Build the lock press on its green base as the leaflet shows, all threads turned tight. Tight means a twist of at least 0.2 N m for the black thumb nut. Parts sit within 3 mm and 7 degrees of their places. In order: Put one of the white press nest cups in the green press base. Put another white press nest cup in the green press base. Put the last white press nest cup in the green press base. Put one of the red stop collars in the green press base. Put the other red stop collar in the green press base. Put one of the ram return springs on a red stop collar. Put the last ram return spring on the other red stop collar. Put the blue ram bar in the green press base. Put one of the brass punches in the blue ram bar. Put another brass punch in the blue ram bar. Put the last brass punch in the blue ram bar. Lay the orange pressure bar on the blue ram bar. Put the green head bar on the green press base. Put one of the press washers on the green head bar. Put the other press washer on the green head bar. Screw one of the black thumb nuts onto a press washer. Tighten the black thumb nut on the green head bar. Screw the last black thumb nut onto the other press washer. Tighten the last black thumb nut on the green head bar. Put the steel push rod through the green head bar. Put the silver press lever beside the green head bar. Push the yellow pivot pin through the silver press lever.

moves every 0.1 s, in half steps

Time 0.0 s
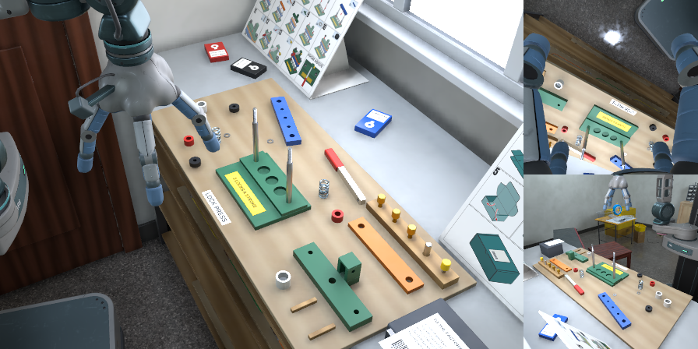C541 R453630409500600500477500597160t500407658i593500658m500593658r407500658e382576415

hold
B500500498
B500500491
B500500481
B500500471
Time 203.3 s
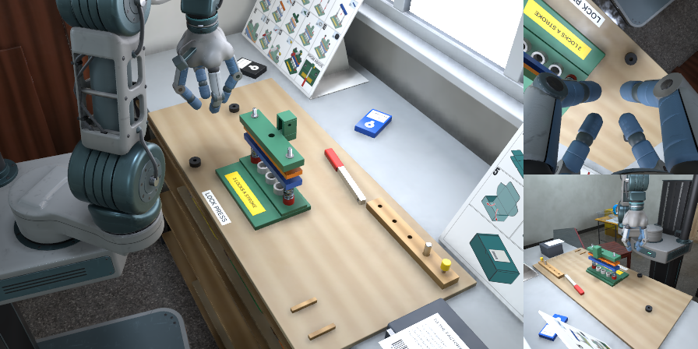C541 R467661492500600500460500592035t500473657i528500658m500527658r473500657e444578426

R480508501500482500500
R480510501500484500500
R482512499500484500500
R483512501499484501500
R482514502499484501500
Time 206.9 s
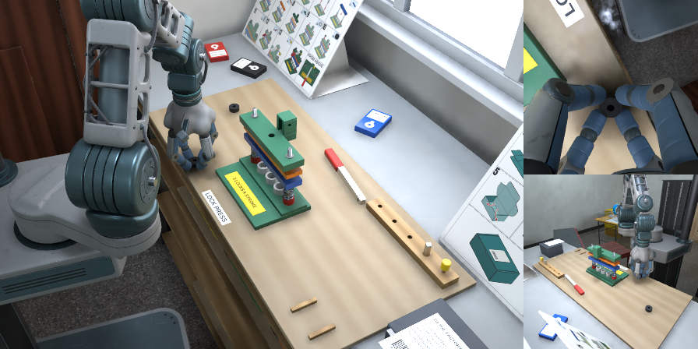C541 R456702492500600500431500573021t500479658i521500658m500520658r480500658e445585443

Rt500509495i487500493m500485492r514500493
Rt500510495i485500492m500484491r515500492
R500490500i486500493m500485492
R500472500
R501446499500498500500
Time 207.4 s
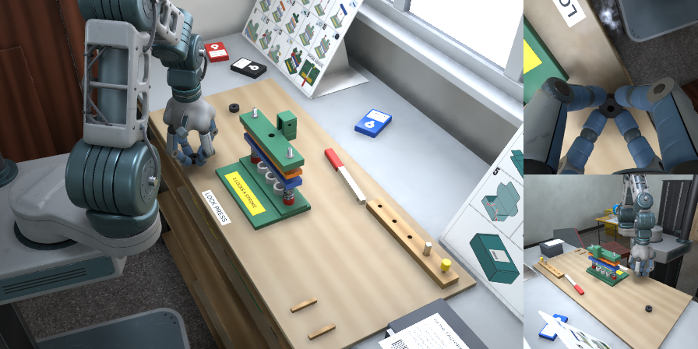C541 R456698492500600500431500573019t500480657i519500657m500519657r481500657e445584441

R507418495500496500500
R519402488500488500500
R536398476500478500500
R556410462500468500500
R571430451497460500500
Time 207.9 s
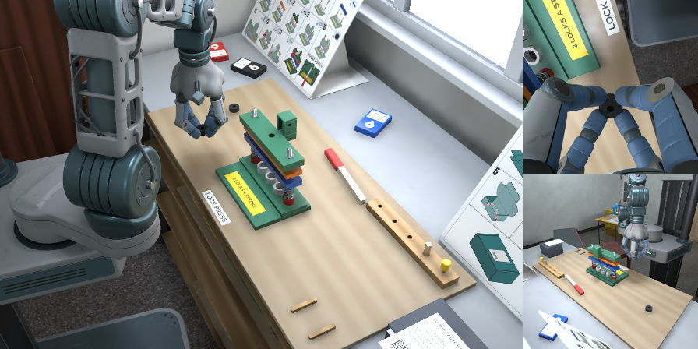C541 R464674486500600501419499559019t500480657i519500657m500519657r481500657e443578426

R580448445497454500500
R582456445497450500500
R582456443500450500500
R582458443500450500500
R582458443499450499500
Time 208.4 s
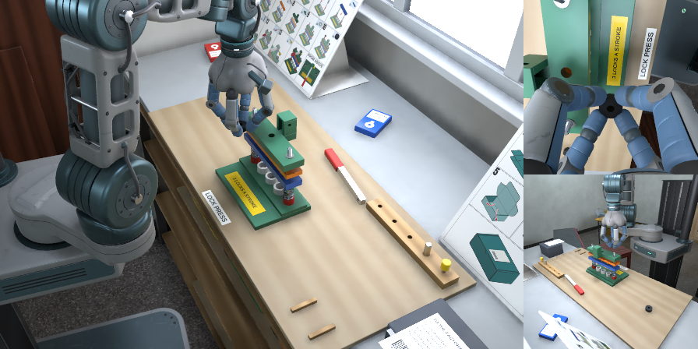C541 R486662472499600500402499519019t500480657i519500657m500519657r481500657e444577417

R582458445499450499500
R582458445499452499500
R580460445499452499500
R567478453500460500500
R547510467500472500500
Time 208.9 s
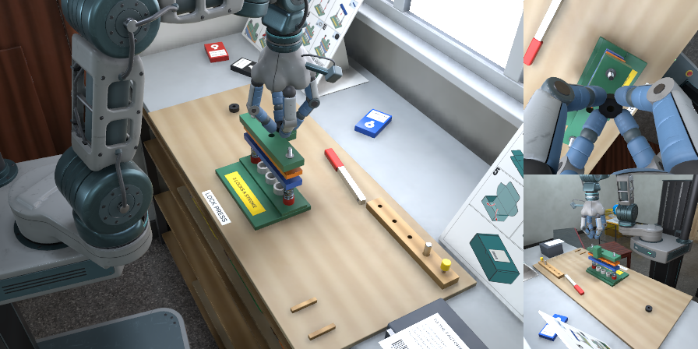C541 R505654458499600500402499479019t500480657i519500657m500519657r481500657e448578415

R527532482499484499500
R510534495
R500524500e504508498
hold
hold
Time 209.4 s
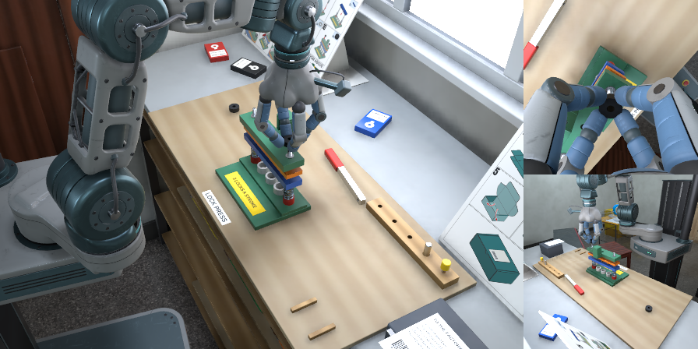C541 R507660457500600499403499475019t500480657i519500657m500519657r481500657e451580415

R501500501
hold
hold
R500504500
R500508500
R500510500
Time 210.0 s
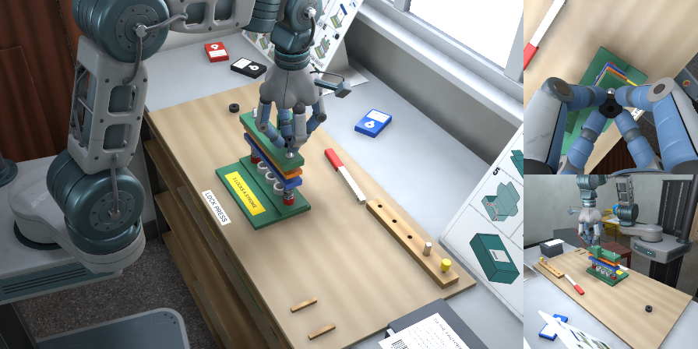C541 R507661457500600499403500475019t500480657i519500657m500519657r481500657e451580415

R500510500
R500510500
R500512500
R500496500
hold
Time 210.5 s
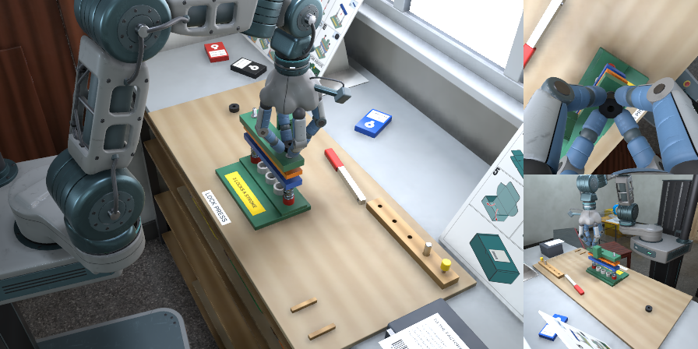C541 R507663457500600499403500475019t500480657i519500657m500519657r481500657e451580416

hold
hold
hold
hold
R500494500
R500490500
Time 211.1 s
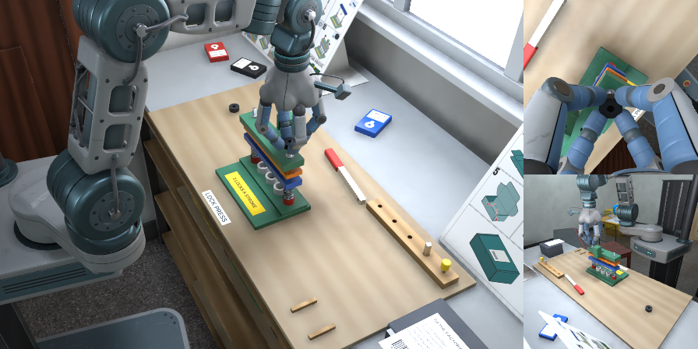C541 R507661457500600499403500475019t500480657i519500657m500519657r481500657e451580415

hold
hold
hold
R500502500
R501506499
R501510499
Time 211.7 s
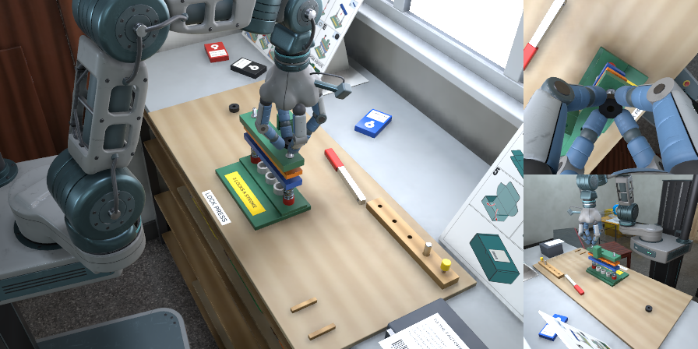C541 R507662457500600499403500475019t500480657i519500657m500519657r481500657e451580415

R500512500
R500510500
R500514500
R500512500
R500510500
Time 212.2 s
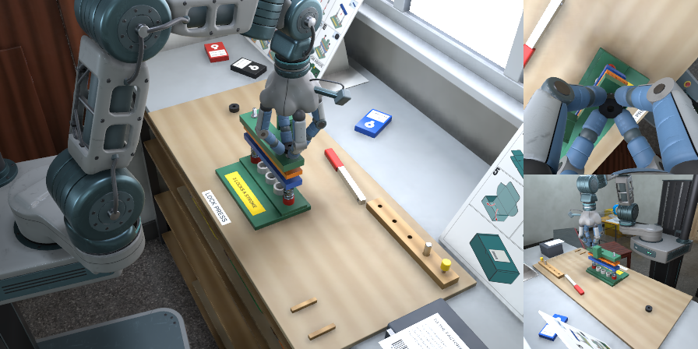C541 R507665457500600499403500475019t500480657i519500657m500519657r481500657e452580416

R500506500
hold
hold
R501500501500546500500
R501500501500592500500
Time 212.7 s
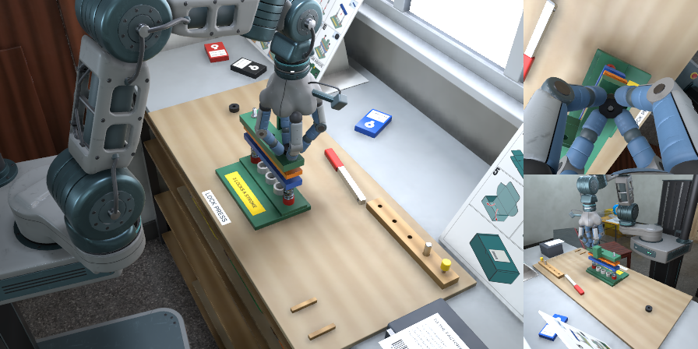C541 R507665457500600499400500495019t500481657i520500657m500519657r481500657e452580416

R503500500500614500500t500508496i485500492r514500493
R501500499500616500500
R500500500500616500500
R500500500500616500500
R500500500500616500500
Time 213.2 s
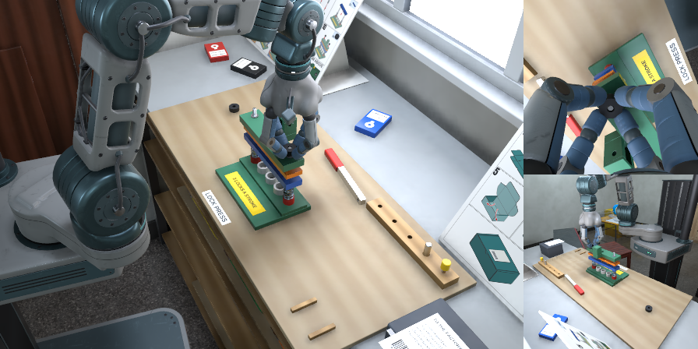C541 R507665457499600500445499584019t500480656i519500657m500519657r481500657e452579416

R500500500500616500500
R500500500500616500500e501502499
R500500500500616500500
R500500500500616500500
R500502500499616501500
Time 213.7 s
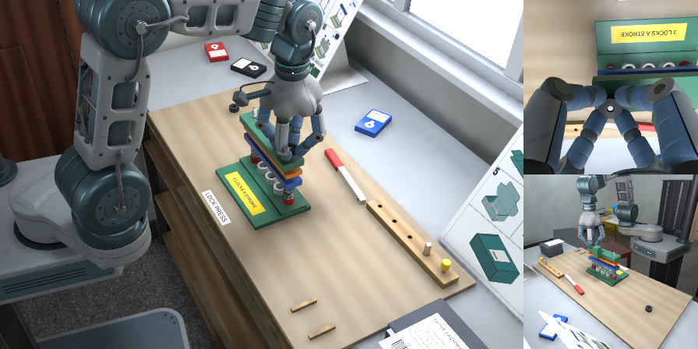C541 R507665457500600501544500590019t500480656i519500657m500519657r481500657e451579416

R500500500500616500500
R500500500500616500500
R500500500500616500500
R500500500500616500500
R500500500500616500500e500502497
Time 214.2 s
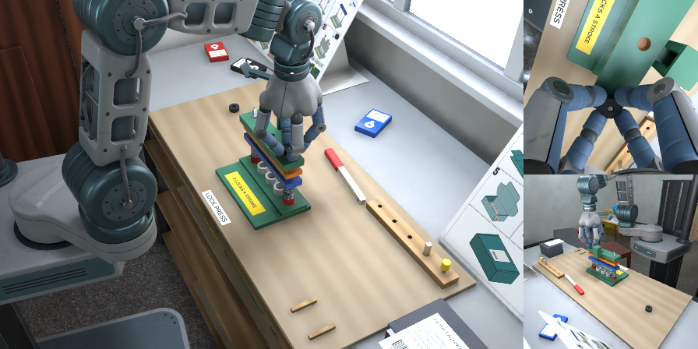C541 R507665457500600500600500507019t500480656i519500657m500519657r481500657e451578417

R500500500500616500500
R500500500500616500500
R500502500500616500500
R500500500501616499500
R500500500501616499500
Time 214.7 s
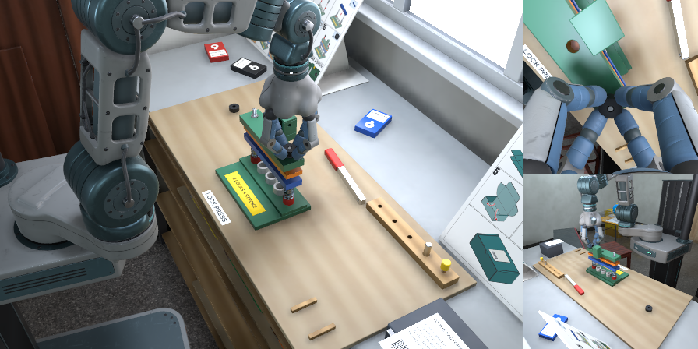C541 R507665456501600500557500418019t500480656i519500657m500519657r481500657e450578417

R501500501500616500500
R501500501500616500500
R501500501500616500500
R501500501500616500500
R501502501500616500500e501500501
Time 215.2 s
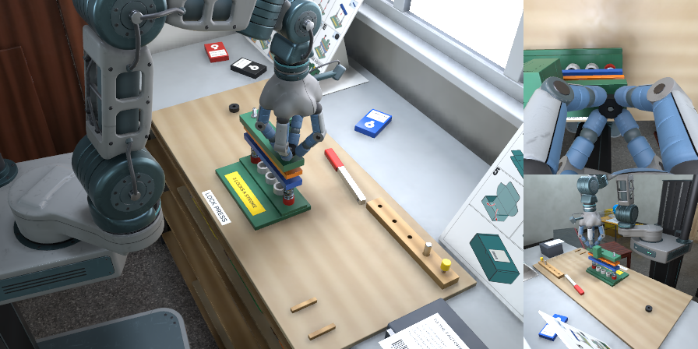C541 R507665456500600499458499409019t500480656i519500657m500519657r481500657e450577419

R501500501500608500500
R501500501501570499500
hold
hold
hold
R501500501500496500500t500504499i493500497m500492497r507500497
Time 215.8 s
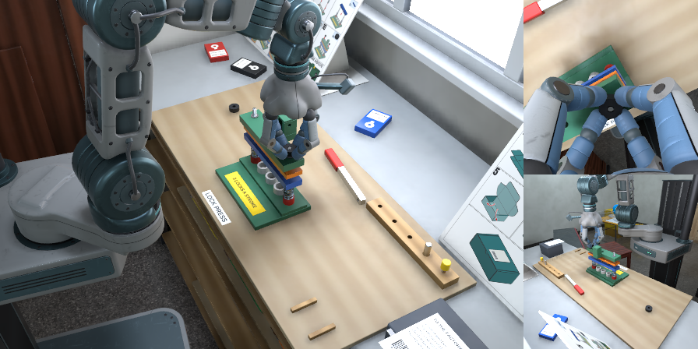C541 R507665456500600500425500434019t500480656i519500657m500519657r481500657e450577419

R501500501500486500500t500499500i499500500m500499500r499500500
R501500501500448500500t500498500i502500500m500502500r498500500
R501502501500406500500t500497500i503500500m500503500r497500500
R500502500500384500500
R500500500500382500500t500499500
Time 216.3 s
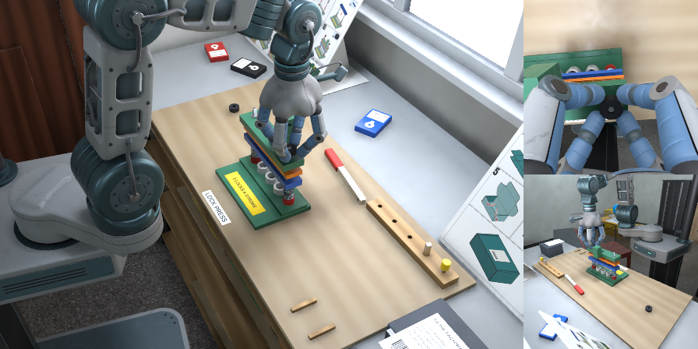C541 R507666457500600500471500404027t500477657i523500657m500523658r477500657e450577419

R500500500500382500500m500500499
R500500500500382500500i501500500m500501499r499500500
R501500499500382500500t500499500m500502500r498500500
R500500500500382500500i501500500
R500500500500382500500i501500500
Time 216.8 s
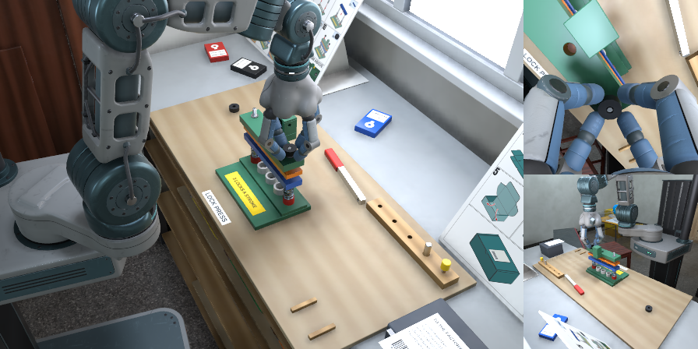C541 R507666457501600500569500428028t500476657i524500657m500524657r476500657e451578418

R500500500500382500500t500499500
R500500500500382500500e504506490
R500500500500384500500t500499501
R500500497501384501500i501500500
R500500500500382500500
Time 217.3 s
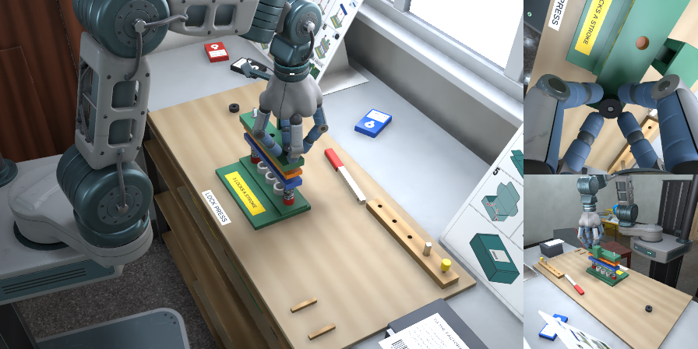C541 R507666457500600501597500525030t500475657i524500657m500524657r475500657e451579416

R500500500500382500500
R500498500500382500500
R500500500500382500500
R500500500500382500500
R500500500500382500500
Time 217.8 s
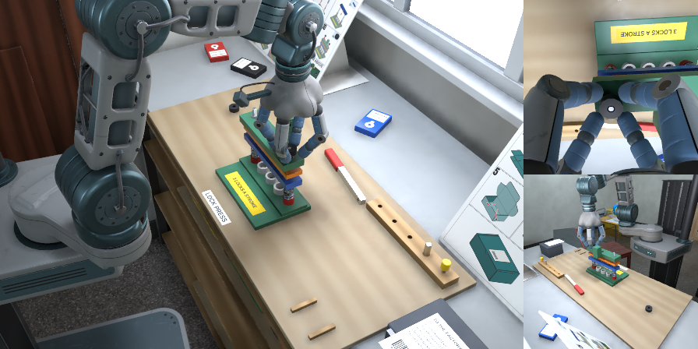C541 R507666456499600501526499597030t500475658i525500657m500524657r475500657e452579416

R500500500500382500500
R500500500499382499500
R500500500499384499500
R499500501500384500500
R500500500500382500500
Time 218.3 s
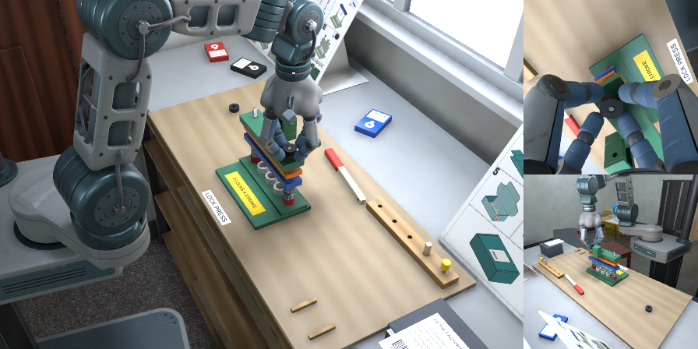C541 R507666457499600500429500570030t500475658i525500657m500524657r475500657e452579416

R500500500500382500500
R500500500500382500500e500510494
R500500500500382500500
R499500499500390500500
R499500501500430500500
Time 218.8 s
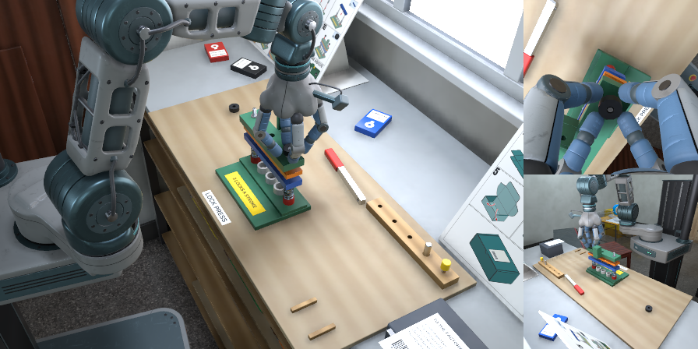C541 R507666456500600499403499474030t500475658i525500657m500524657r475500657e452581416

R501500501500472500500
hold
hold
hold
R500500500500504500500t500506500i496500500m500495500r505500500
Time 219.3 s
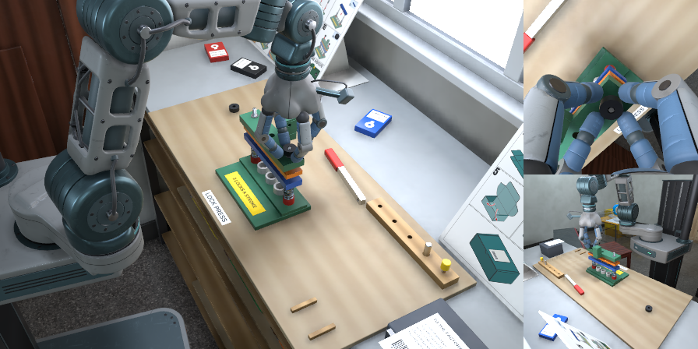C541 R507666457500600499407499462030t500475658i525500657m500524657r475500657e452581416

R500500500500514500500
R500500500500552500500t500506500i496500500m500495500
R500500500500592500500t500501499i496500500m500500499r499500500
R500500500500612500500t500500499i496500500m500501499r499500500
R499500501500616500500i498500500
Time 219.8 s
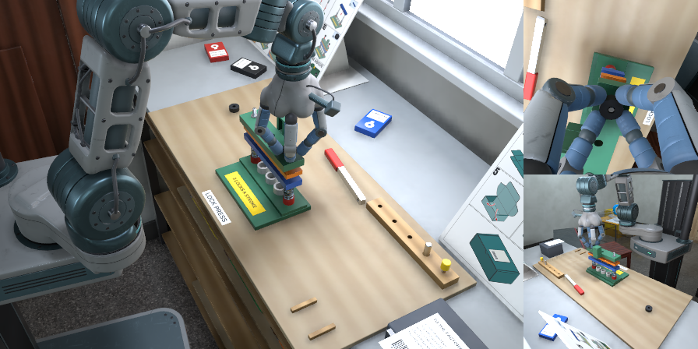C541 R507666456499600499401499517024t500480658i521500658m500523658r478500658e452580416

R499500501500616500500t500505498i495500497m500492497r507500497
R499500501500616500500t500509497i489500495m500486495r513500495
R500500500500616500500t500512495i485500492m500483493r516500493
R500500500500616500500
R499500501500616500500
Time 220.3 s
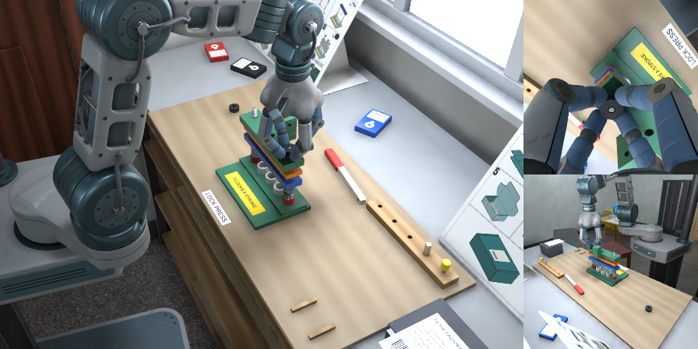C541 R507666456499600500465500594020t500481657i520500657m500521657r480500657e452579416

R500500503500616500500
R501500501500616500500e501502499
R501500501500616500500
R501500501500616500500
R501500501500616500500
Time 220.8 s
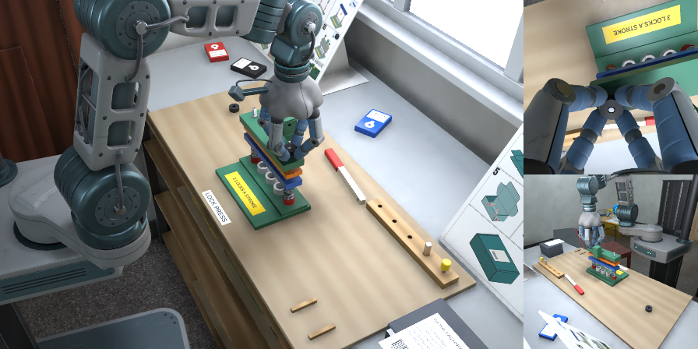C541 R507666456500600500563500578020t500481657i520500657m500520657r480500657e451579416

R501500501500616500500
R501500501500616500500
R501500501500616500500
R501500501501616499500
R501500501501616499500
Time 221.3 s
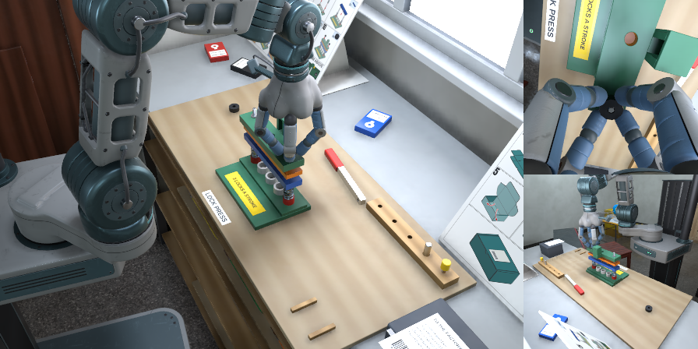C541 R507666457500600500599500485020t500481657i520500657m500520657r480500657e451578417

R503500500500616500500e501502499
R503500500500618500500
R503500500500618500500
R503500500500616500500
R503500500500616500500
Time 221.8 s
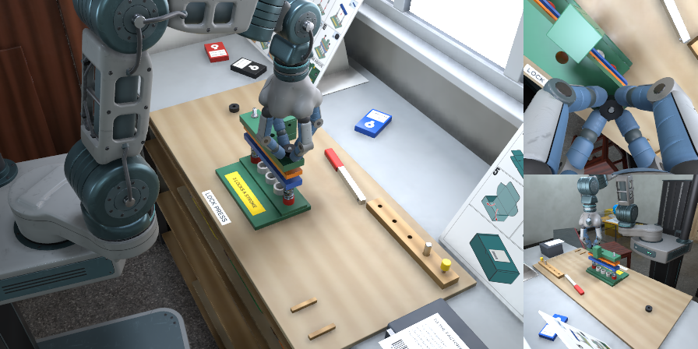C541 R507666457500600500537500407020t500481657i520500657m500520657r480500657e451578418

R501500499501616499500
R501500499500616500500
R501500499500616500500
R501500499499610499500t500510496i486499493m501484493r514499494e501500501
R500500500499570499500i486499493m501484492r514499493
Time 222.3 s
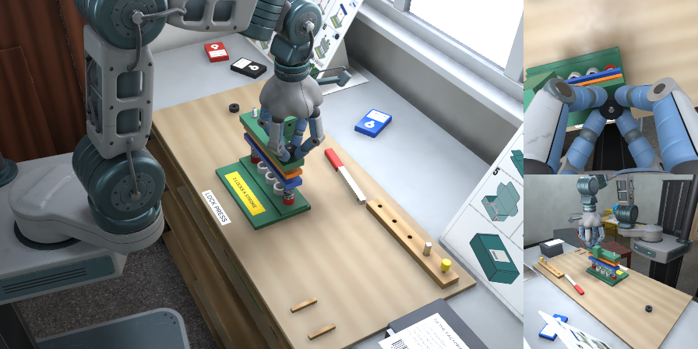C541 R507666457500600499440500420020t500481657i520500657m500521657r480500657e450577419

R500500500500528500500i486499493m501484492r514499493
Ri486499493m501484492r514499493
Rt500506497i490498495m501489495r509498496
Ri490498495m501489495r509498496
R500500500500498500500t500503499i495499498m501494498r505499498
R500500500500494500500t500501500i499500500m500499500r501500500
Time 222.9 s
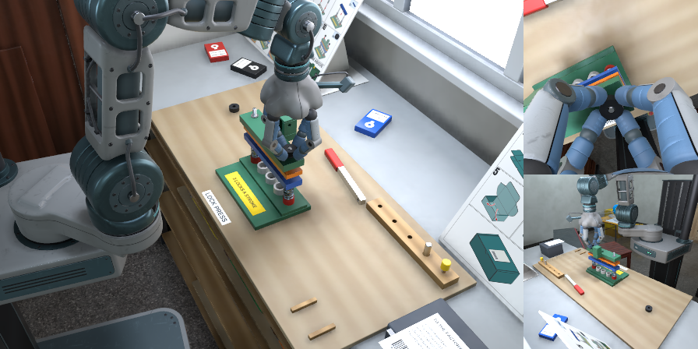C541 R507666457500600499431500428021t500481657i520500657m500521657r480500657e451577419

R500500500500468500500t500498500i502500500m500502500r498500500
R500500500500426500500t500496500i504500500m500504500r496500500
R501500499500396500500
R501500499500386500500t500496500
R500500500500384500500
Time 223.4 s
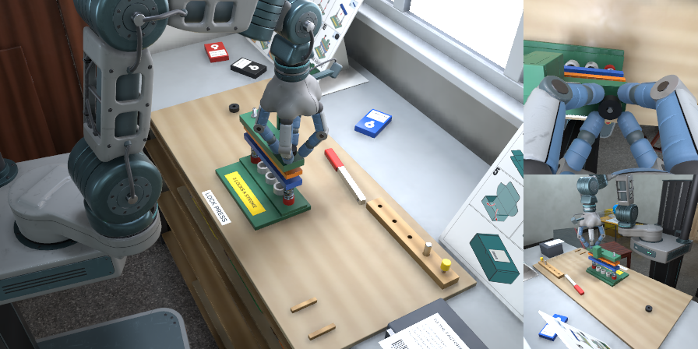C541 R508666456500600500489500401029t500476658i524500657m500525658r476500657e451578418

R499500501500384500500
R499500499500384500500
R499500499500384500500
R500500500500384500500
R501500501500384500500
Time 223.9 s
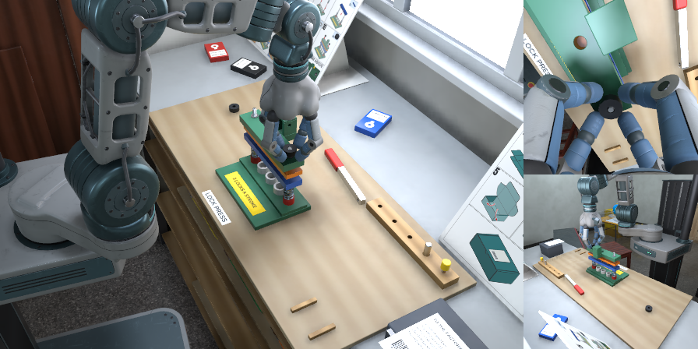C541 R507666457501600500580499441031t500475658i524500657m500525658r476500657e451578417

R500500500500384500500
R500500500500384500500
R500500500500384500500
R501500499500384500500e505508494
R500500500499384501500
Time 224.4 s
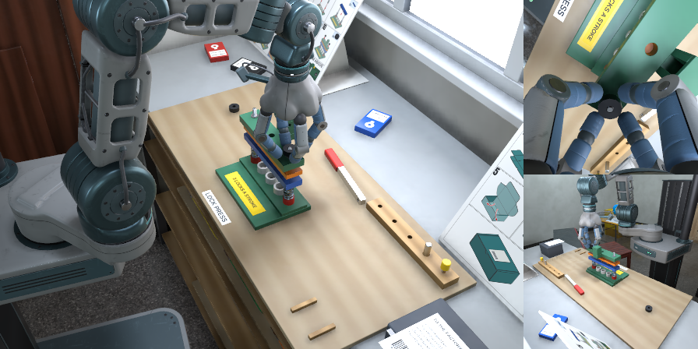C541 R507666457500600501592499540031t500475658i524500657m500525658r476500657e451579416

R500500500499386501500
R500500503500386500500
R500500500500384500500
R499498499500384500500
R500500500500384500500
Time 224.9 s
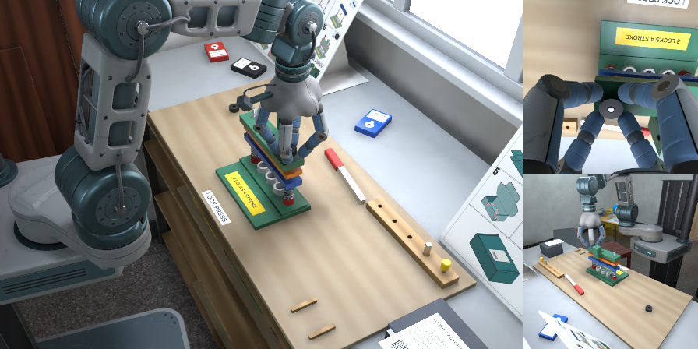C541 R507666456499600500513500599031t500475658i524500657m500525658r476500657e452579416

R500500500500384500500
R500500500500384500500
R500500500500384500500
R500500500500384500500
R500500500500384500500
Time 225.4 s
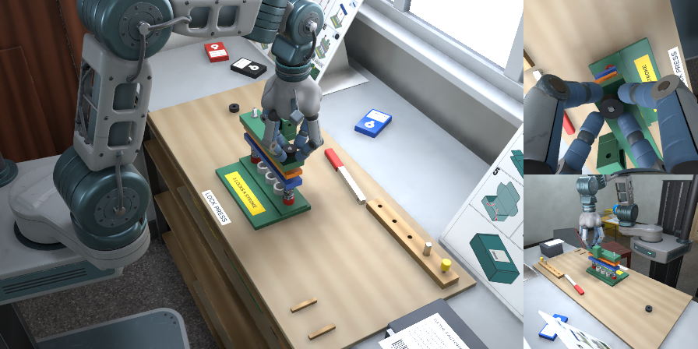C541 R507666457499600500421500561031t500475658i524500657m500525658r476500657e452580416

R500500500500384500500
R500500500500384500500
R500500500500384500500
R500500500500410500500
R500500500500454500500
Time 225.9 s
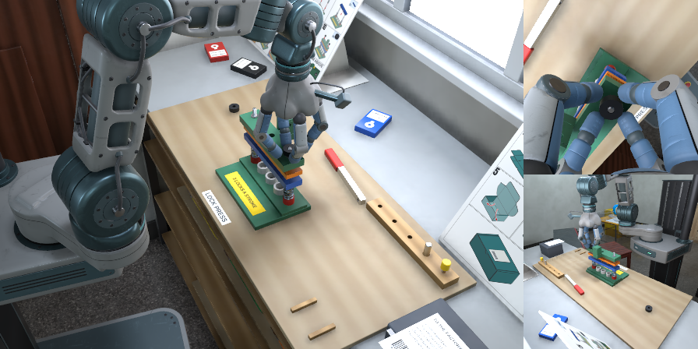C541 R507666457500600499405499468031t500475658i524500657m500525658r476500657e452580416

hold
hold
hold
R500500500500504500500t500506500i495500500m500494500r505500500
R500500500500514500500
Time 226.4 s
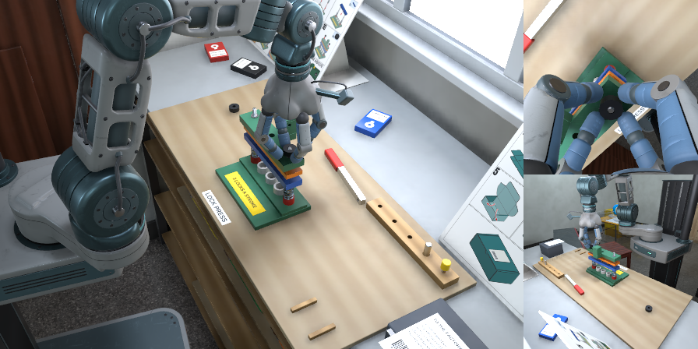C541 R507666456500600499407499464029t500476658i524500657m500524658r476500658e452580416

R500500500500552500500t500506500i495500500m500494500r505500500e500506494
R500500500500590500500t500506500i495500500m500499500r501500500
R500500500500612500500t500503498i495500498m500494497r504500498
R500500500500616500500t500506496i490500495m500488494r511500495
R500500500500616500500t500510494i485500492m500482491r516500492
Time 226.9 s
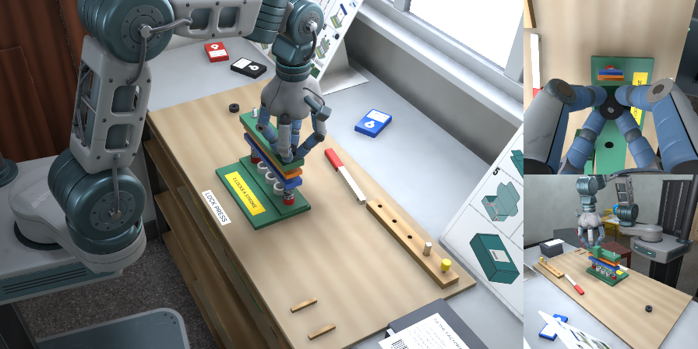C541 R507666456499600499407499537021t500481657i520500658m500521658r480500657e452580416

R500500500500616500500i485500492
R500498500500616500500m500484492
R500498500500616500500
R501498501500616500500
R501498501500616500500
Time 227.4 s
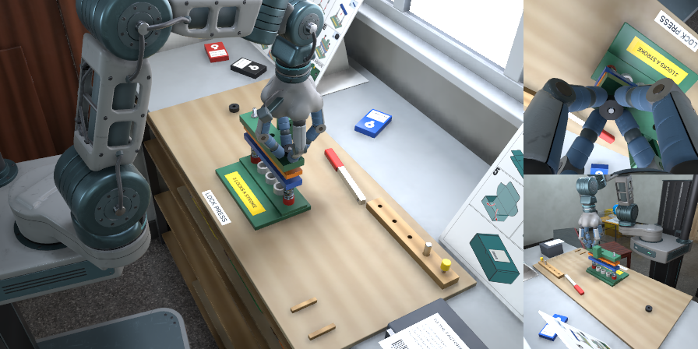C541 R507666456499600500485499599019t500481657i519500657m500520658r481500657e452579416

R501498501500616500500
R501498501500616500500e500502497
R501498501500616500500
R501498501500616500500
R501498501500616500500
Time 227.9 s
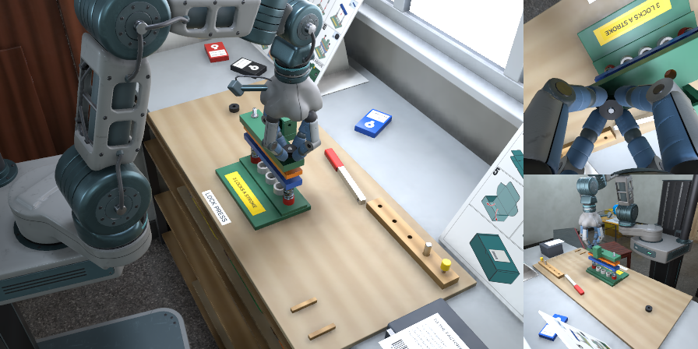C541 R507666456500600501578500563019t500481657i519500657m500520657r481500657e451579416

R501498501500616500500
R501498501500616500500
R501498501500616500500
R501498501500616500500
R503498500500616500500e500500497
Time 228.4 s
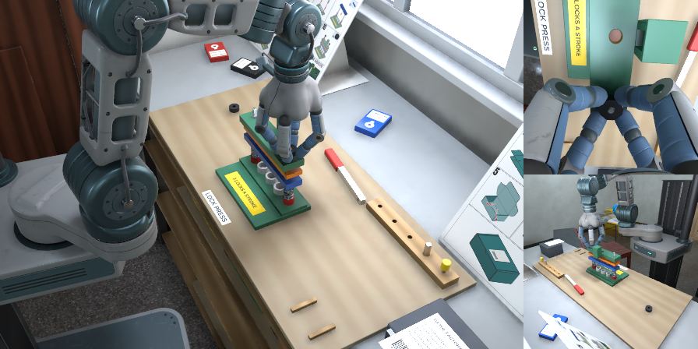C541 R507666457500600501594500465019t500481657i519500657m500520657r481500657e451578417

R503498500500616500500
R501498499500616497500
R501500499499616499500
R501498499500616500500
R501498499500616500500
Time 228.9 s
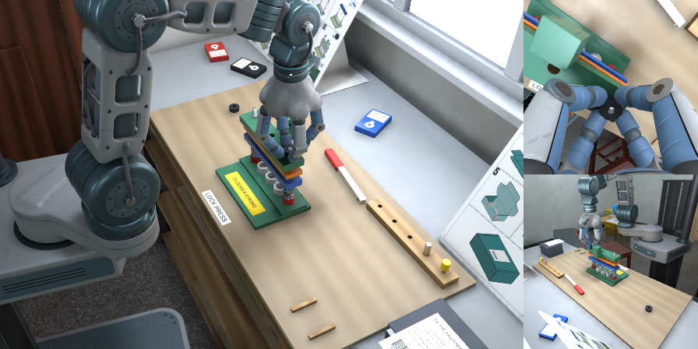C541 R507666457501600500518500402019t500481657i519500657m500520657r480500657e451578418

R500498500500616500500
R500498500500616500500
R500498500500608500500e500500500
R500498500500570500500
hold
